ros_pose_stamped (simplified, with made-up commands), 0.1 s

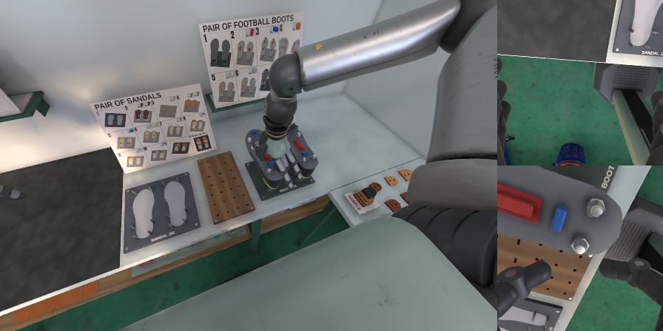R 442 -226 169, 0 1 -100, -91 -41 -1, 39, tips 0 -34 131, 23 103 129, 0 23 131, -23 103 129. L 453 425 333, 0 0 -100, 0 -100 0, 126, tips 0 76 145, 23 -74 147, 0 -74 147, -23 -74 147. Base. Head -21 53. Camera 123 -25 661, 56 -22 -80, -36 -93 0
right_pose: {position: {x: 0.4420, y: -0.2260, z: 0.1693}, orientation: {x: -0.839, y: 0.544, z: 0.000, w: 0.004}}
right_gripper: {position: 0.0393}
right_thumb: {thumb_x: 0.0000, thumb_y: -0.0337, thumb_z: 0.1315}
right_index: {index_x: 0.0230, index_y: 0.1027, index_z: 0.1287}
right_middle: {middle_x: 0.0000, middle_y: 0.0234, middle_z: 0.1306}
right_ring: {ring_x: -0.0230, ring_y: 0.1026, ring_z: 0.1290}
left_pose: {position: {x: 0.4529, y: 0.4248, z: 0.3326}, orientation: {x: 1.000, y: 0.000, z: -0.001, w: 0.001}}
left_gripper: {position: 0.1261}
left_thumb: {thumb_x: 0.0000, thumb_y: 0.0757, thumb_z: 0.1449}
left_index: {index_x: 0.0230, index_y: -0.0741, index_z: 0.1465}
left_middle: {middle_x: 0.0000, middle_y: -0.0741, middle_z: 0.1465}
left_ring: {ring_x: -0.0230, ring_y: -0.0741, ring_z: 0.1465}
base: {forward: 0.0000, left: 0.0000, turn_left: 0.000}
head: {pan: -0.367, tilt: 0.926}

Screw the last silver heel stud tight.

right_pose: {position: {x: 0.4418, y: -0.2262, z: 0.1657}, orientation: {x: -0.924, y: 0.382, z: 0.001, w: 0.003}}
right_gripper: {position: 0.0317}
right_thumb: {thumb_x: 0.0000, thumb_y: -0.0267, thumb_z: 0.1285}
right_index: {index_x: 0.0230, index_y: 0.1027, index_z: 0.1288}
right_middle: {middle_x: 0.0000, middle_y: 0.0225, middle_z: 0.1305}
right_ring: {ring_x: -0.0230, ring_y: 0.1025, ring_z: 0.1291}
left_pose: {position: {x: 0.4531, y: 0.4246, z: 0.3326}, orientation: {x: 1.000, y: 0.000, z: -0.002, w: 0.000}}
base: {forward: 0.0001, left: -0.0001, turn_left: 0.000}
